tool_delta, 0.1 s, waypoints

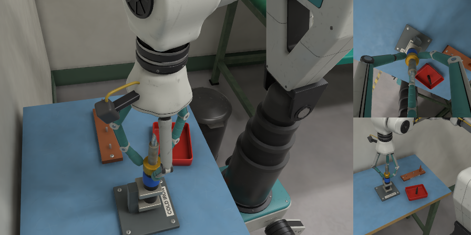R 4 421 307, 0 100 0, -28 0 96, 29, tips 0 -21 200, 19 10 200, -18 10 200. Camera 565, 7 71 70, 99 -10 0

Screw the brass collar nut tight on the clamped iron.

R500500500500500549482t500510496i489494496m510495496
